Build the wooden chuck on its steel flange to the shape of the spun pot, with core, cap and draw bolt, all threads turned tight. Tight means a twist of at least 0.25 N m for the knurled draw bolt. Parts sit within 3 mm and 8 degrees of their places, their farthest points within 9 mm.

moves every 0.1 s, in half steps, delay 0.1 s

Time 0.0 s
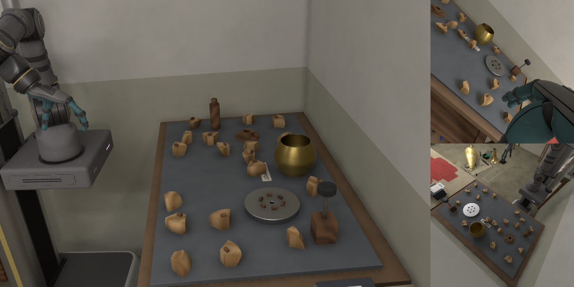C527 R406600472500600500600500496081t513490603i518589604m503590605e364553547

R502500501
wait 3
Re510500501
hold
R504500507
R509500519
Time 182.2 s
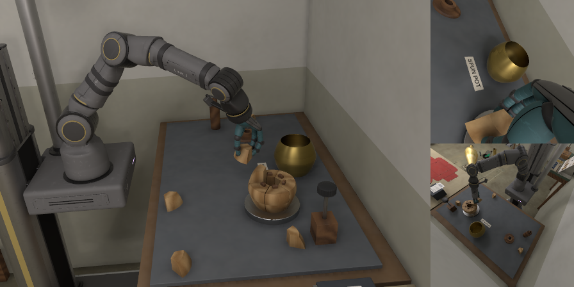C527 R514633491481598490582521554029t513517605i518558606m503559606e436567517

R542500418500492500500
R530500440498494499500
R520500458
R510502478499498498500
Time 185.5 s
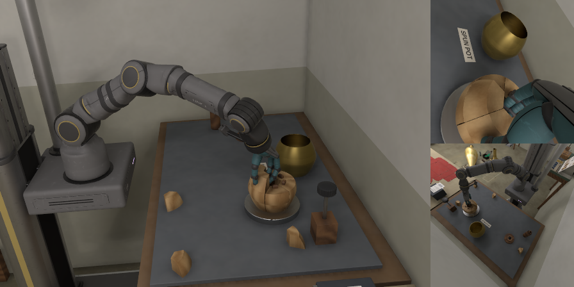C527 R524645474482598490578520559029t513517604i518558605m504558605e449583504

hold
Rt501508499i500495499m500498500
R500502500t500501500i500500501m500500501
Rt500499500i500501500m500501500
Rt500499500i500502500m500502500
Rt500498500i500502499m500503499
R500500500t500498500i500503500m500503500
R500492500t500493500i500508500m500508500
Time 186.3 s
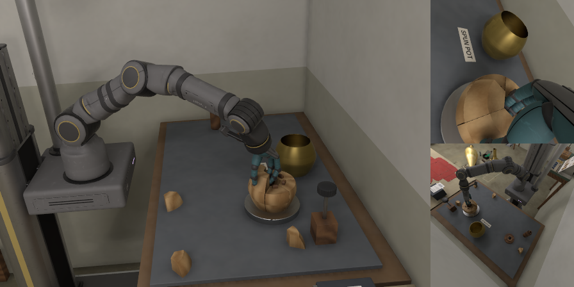C527 R524646474482598490578520559035t513514604i518561605m504561605e449584504

R500484500t500495500
R500466500t500498500
R501452498t500503500i500499500m500499500
R501446496
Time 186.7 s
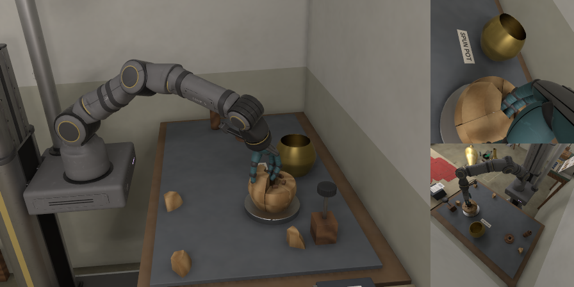C527 R524642474482598490578520559046t513509604i518568605m504568605e449583504

R503452490501502498500
R508466479502506492500
R516480467504512487500t499501500
R522492452508518479500e498510479
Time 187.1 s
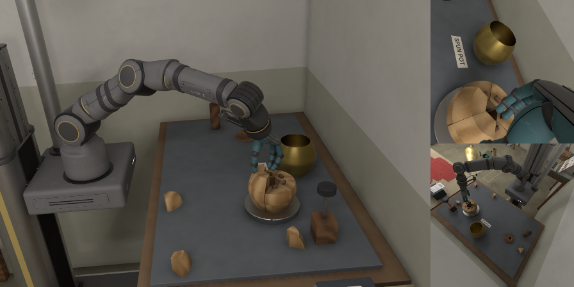C527 R525635472484598490579518558041t513512604i518566605m504566605e448582503

R527500441510524474500
R530510430509526469500
R532520424508528465500
R532538424506528464500
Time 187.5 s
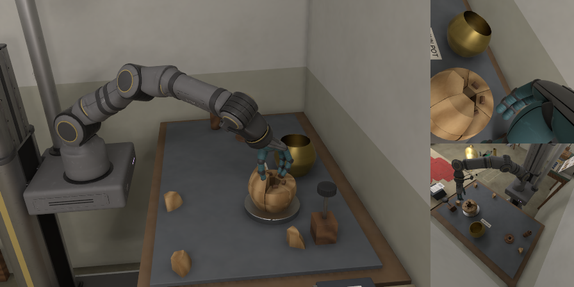C527 R530635463499600496588503548040t513513604i518565605m504566605e447584498

R532554426506530464500
R529570433503528468500
R525582441502524471500
R519578454500518477500
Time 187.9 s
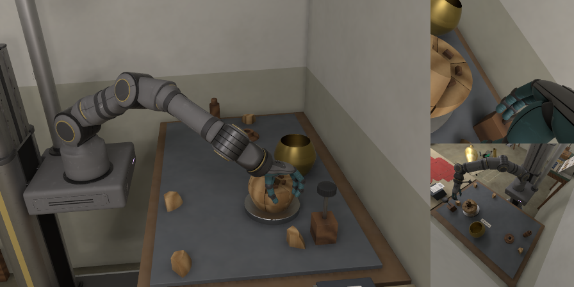C527 R535644450518598498593483532040t512513604i518565605m504566605e447587492

R514568466501512484500
R507548481
R504532493499504496500
hold
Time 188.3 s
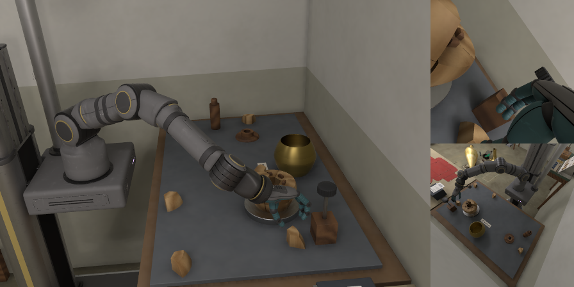C527 R538655445527596497593475526040t512513604i518565605m504566605e447593488

R500506500
hold
R500500500
hold
R500502500
R499510502
R499522502
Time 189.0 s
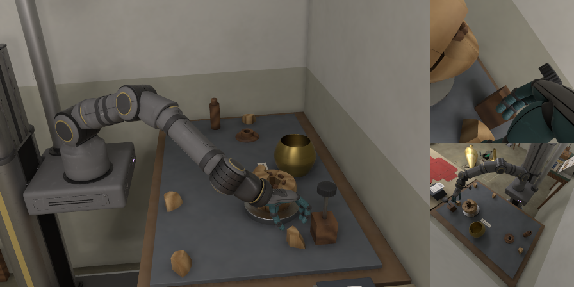C527 R538657445527596497593474525040t512513604i518565605m504566605e448593488

R499530502
R500532500
R500528500
R502522501t500503500i500497500m500497500
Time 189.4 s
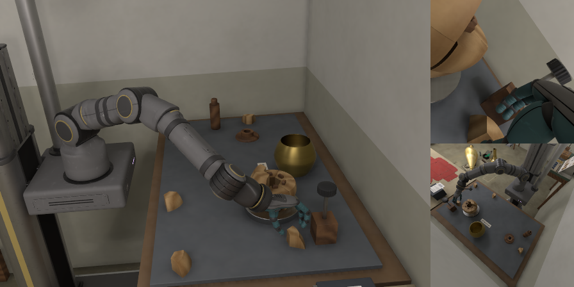C527 R538661445527596497593474525040t512513604i518565605m504566605e448595487

R501518502t500505500i500495500m500495500
R500512500i500495500m500495500
R500506500t500504500i500494500m500495500
Rt500504500i500494500m500495500
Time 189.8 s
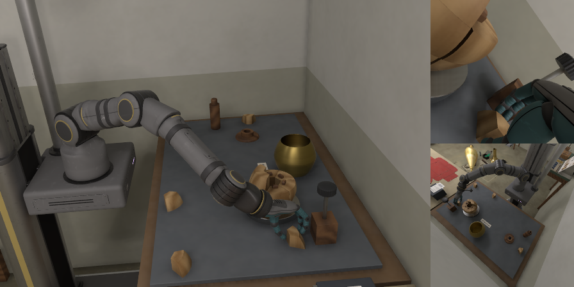C527 R538665445527596497593474525032t513516604i518561605m504561605e448597486

Rt500504500i500494500m500495500
Rt500501500i500499500m500499500
Rt501506499i500496499m500499499
Rt501511497i500493497m500497498
Rt501514496i500491497m500496498
Rt501513497
Rt501514497i499491498m500495499
hold
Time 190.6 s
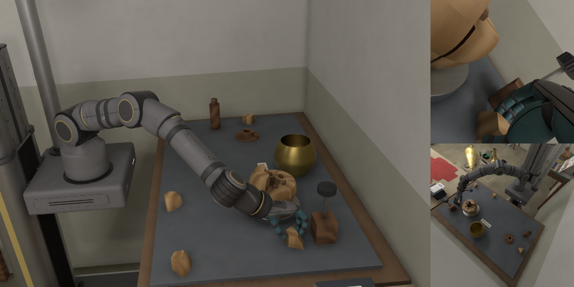C527 R538665445527596497593474525025t513519604i518557605m504558605e448597486

hold
R500492500
R500484500
R500464500
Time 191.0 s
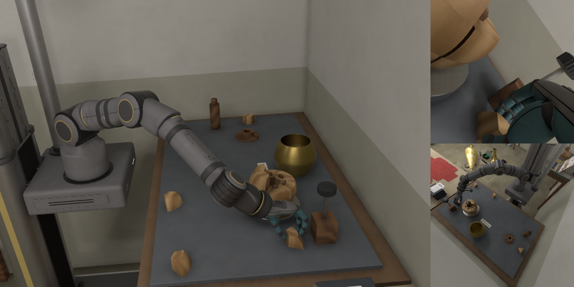C527 R538665445527596497593474525025t513519604i518557605m504558605e448597486

R500446500e498478514
R500424500
R499406502
R500394508500498500500
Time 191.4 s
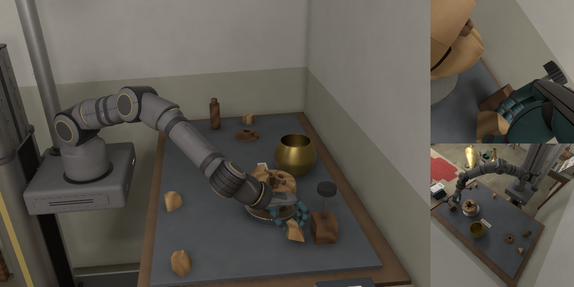C527 R538657445527596497593474525025t513519604i518557605m504558605e448593488

R499388518500494500500
R498396537500488500500
R496406557500482500500
R495428582500476500500
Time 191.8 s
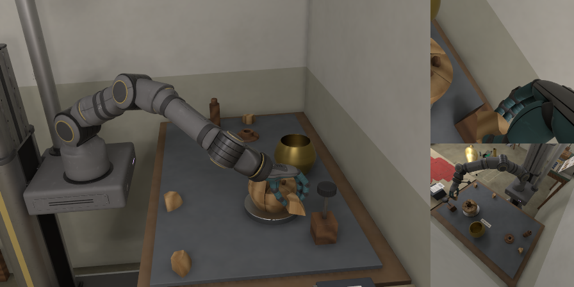C527 R538641447527596497593474527025t513519604i518557605m504558605e445586491

R496446603500470500500
R494468617500464500500
R495484621500462500500
R494502615502464501500e493476538
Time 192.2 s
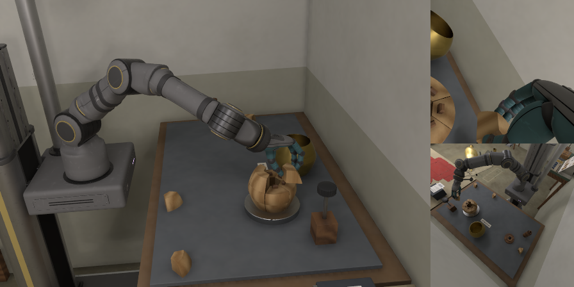C527 R537629461528596501588474540025t513519604i518557605m504558605e443578497

R494516600502470501500
R495530576502476501500
R497540553500484500500
R499538531500490500500
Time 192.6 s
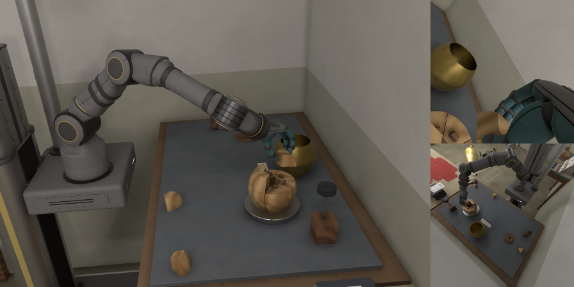C527 R536630481527596507578474558025t513519604i518557605m504558605e442575503

R499530516
hold
hold
hold
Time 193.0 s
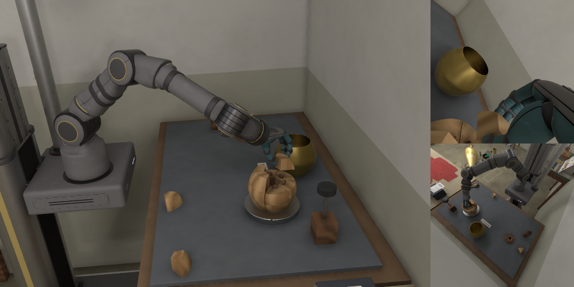C527 R536636485527596508575474561025t513519604i518557605m504558605e442575503

hold
R500512500501498498500
R498522499499496498500
R498526499499496498500
R498520499
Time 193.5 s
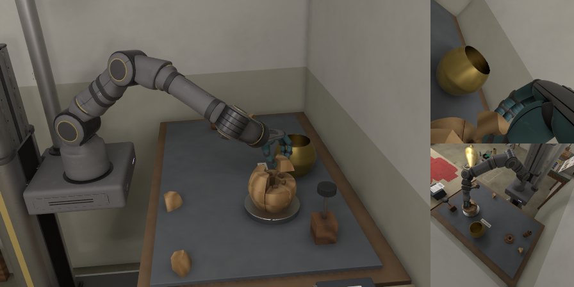C527 R536638485527596508574474562025t513519604i518557605m504558605e443576503

R500516500
R500514500
R500512500
R500510500
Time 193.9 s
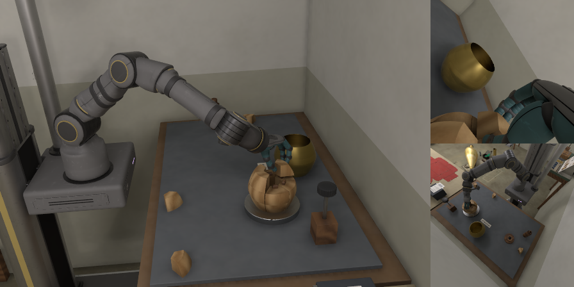C527 R536641485528596508573473562025t513519604i518557605m504558605e443577502

R500510500
R500510500
hold
R500504500
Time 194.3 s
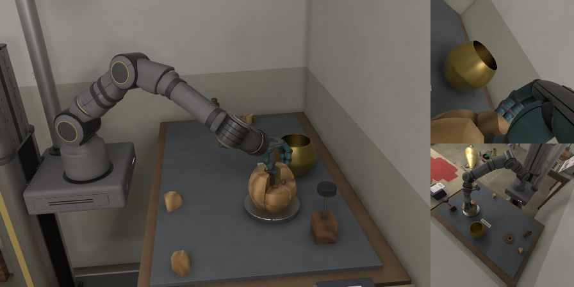C527 R536643485528596508573473563025t513520604i518557605m504558605e444577502

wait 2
Rt500513497
Rt500510498i500493498m500496499
R500498500t500503500i500498500m500499500
Rt500499500i500501500m500501500
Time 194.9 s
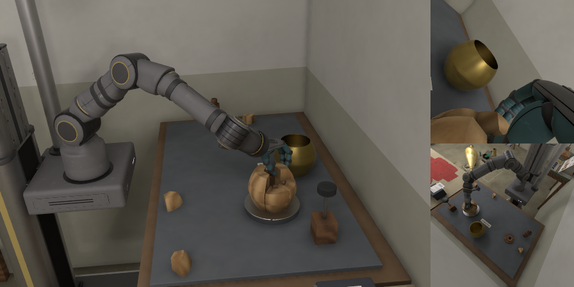C527 R536643485528596508573473562025t512519604i518557605m504558605e444577502

Rt500499500m500501500
R500496500t500499500i500502500m500502500
R500492500t500498500i500502500m500503500
R500484500t500494500i500507500m500506500
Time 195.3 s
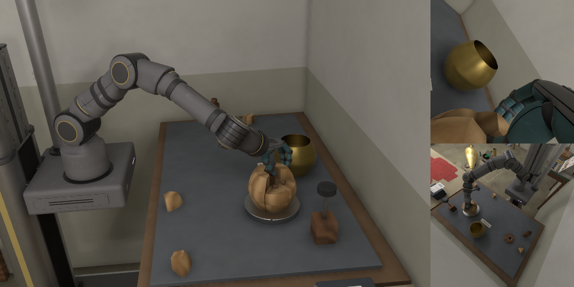C527 R536643485528596508573473562029t512517604i518559605m504560606e444577502

R500468500t500496500
R498454499t501500500i500502500m500501500
R491450493500502500500t500496500i500505500m500505500
R484460485500506500500
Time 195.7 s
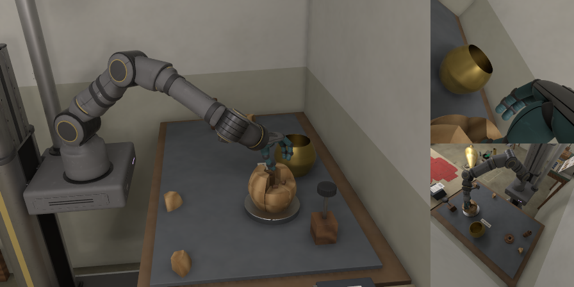C527 R536638486528596508573473563038t513514604i518564606m503564606e443576502

R469474470502512501500t500496500
R454488456501520502500
R435496438503528505500
R419498425503534505500
